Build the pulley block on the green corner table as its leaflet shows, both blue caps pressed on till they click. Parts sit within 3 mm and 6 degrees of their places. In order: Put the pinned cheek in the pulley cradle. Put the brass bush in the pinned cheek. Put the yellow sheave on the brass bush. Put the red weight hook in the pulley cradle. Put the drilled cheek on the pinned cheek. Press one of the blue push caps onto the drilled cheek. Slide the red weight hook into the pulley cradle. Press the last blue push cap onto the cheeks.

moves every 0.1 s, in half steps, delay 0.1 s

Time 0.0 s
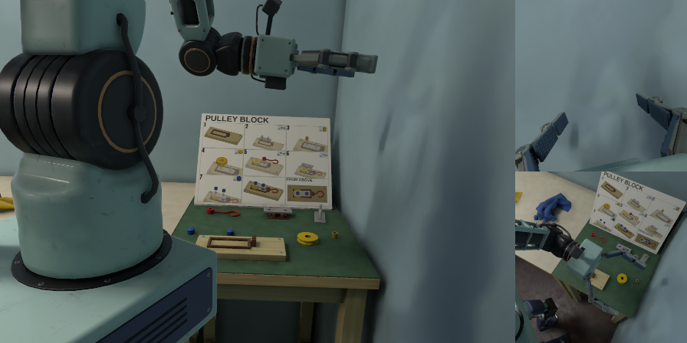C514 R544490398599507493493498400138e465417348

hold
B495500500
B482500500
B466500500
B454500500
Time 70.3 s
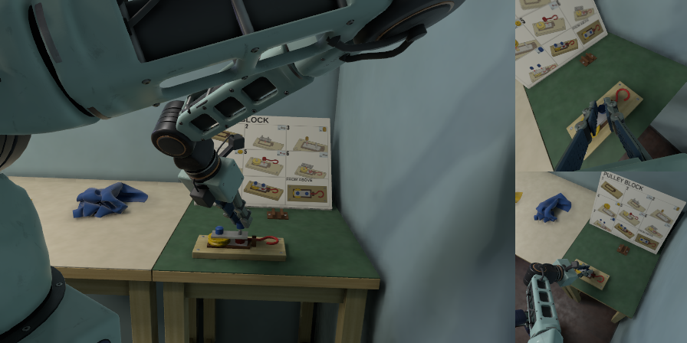C514 R492569419533575558587500450017e526476325

hold
R499502502
R499506502
R499510502
R499510502
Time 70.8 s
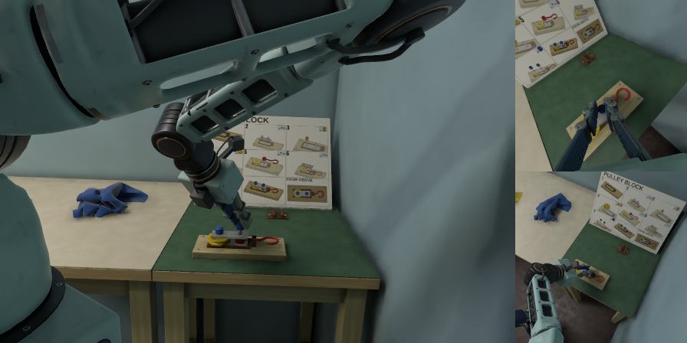C514 R492570419533575558587500450017e526477326

R499510502
R500510500
R500512500
R500512500e506516500
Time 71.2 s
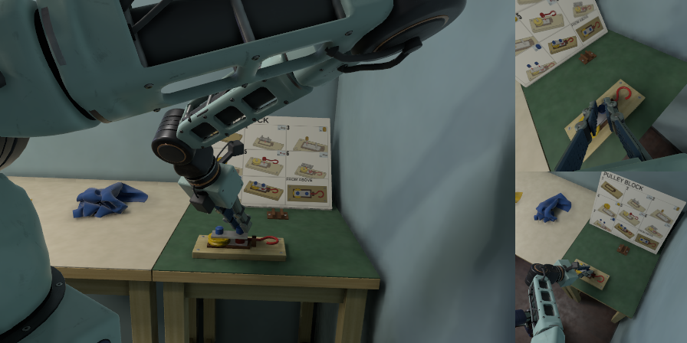C514 R492572420533575558587500450017e526478327

R500512500
R500516500
R500514500
R500512500
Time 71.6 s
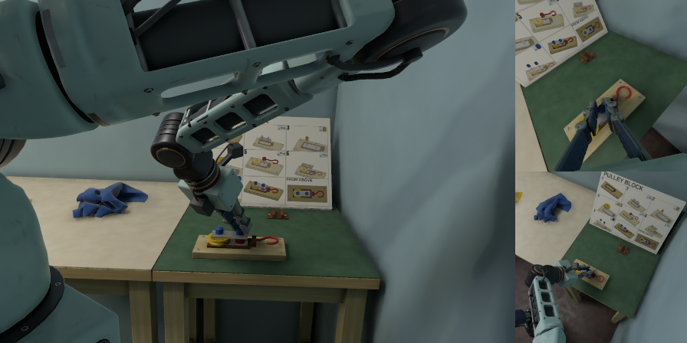C514 R492573420533574558587500450017e527480327

R500508500
R500502500
R500500500
hold
hold
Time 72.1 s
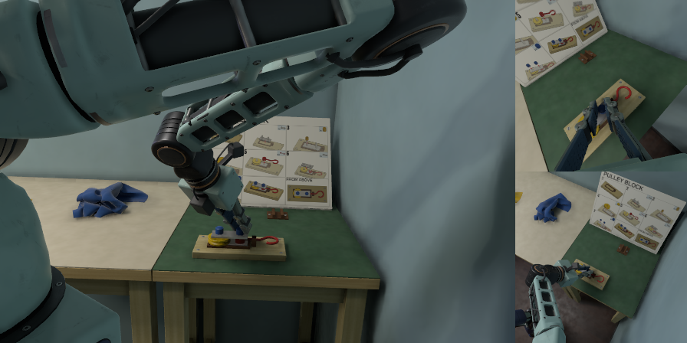C514 R492573420533575558587500450017e527479327

R500500500500500500511
hold
hold
hold
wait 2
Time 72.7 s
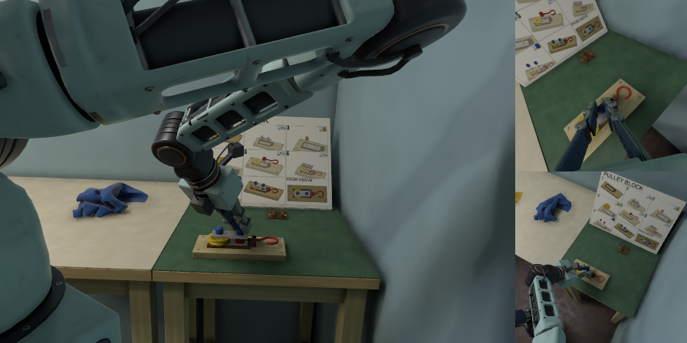C514 R492573420533575558587500450028e527479327

hold
hold
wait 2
R501482503
R501462503500500500512
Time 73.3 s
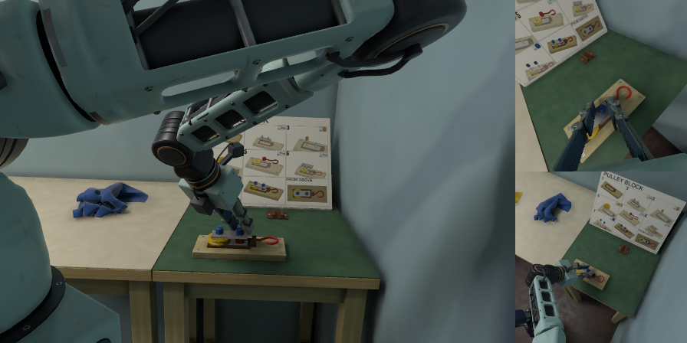C514 R492571420533575558587500450028e526478326

R497440497e489454479
R491426490500500500530e486446469
R488426481e481442465
R487434478500500500520e481446465
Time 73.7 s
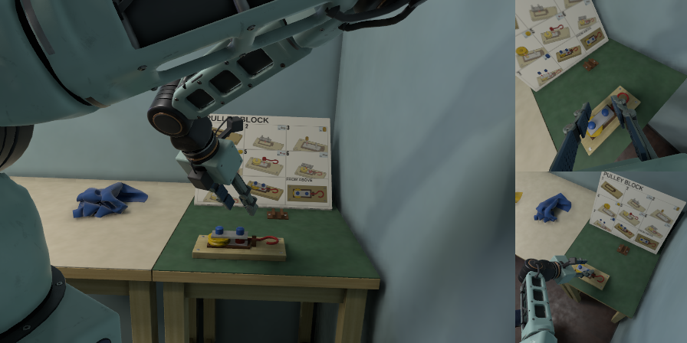C514 R490554417533575558587500450064e523466320

R491452484e487464472
R493470489
R493482489
R494488487
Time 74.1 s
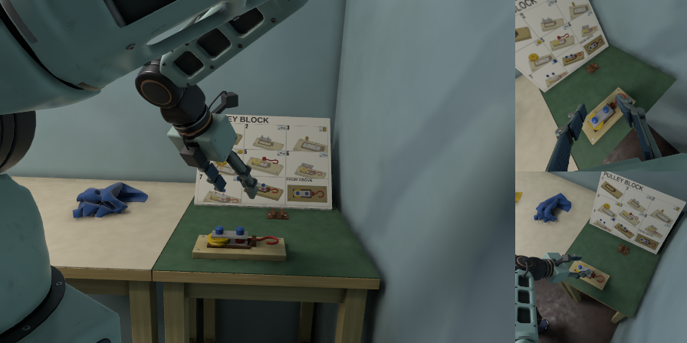C514 R489548414533575558587500450068e521460315

R497496490
R499500497500500500503
hold
hold
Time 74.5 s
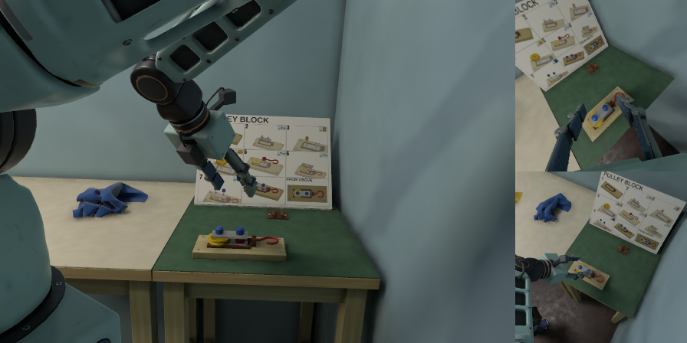C514 R489548413533575558587500450071e520459314

hold
hold
hold
hold
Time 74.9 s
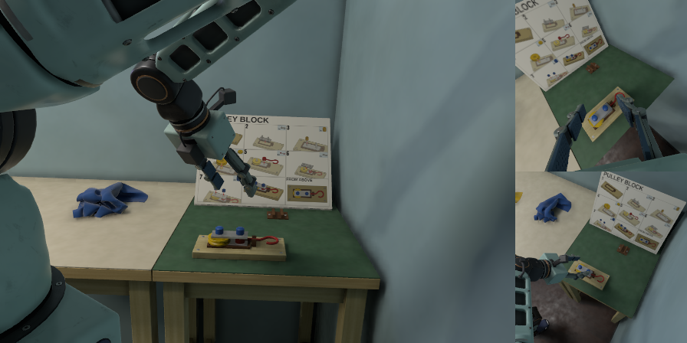C514 R489548413533575558587500450071e520459314

hold
hold
hold
hold
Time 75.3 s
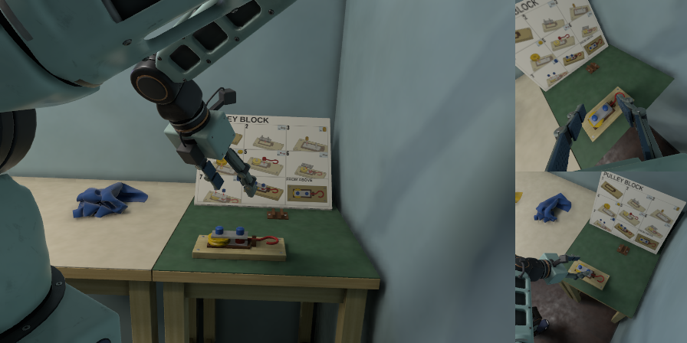C514 R489548413533575558587500450071e520459314

done
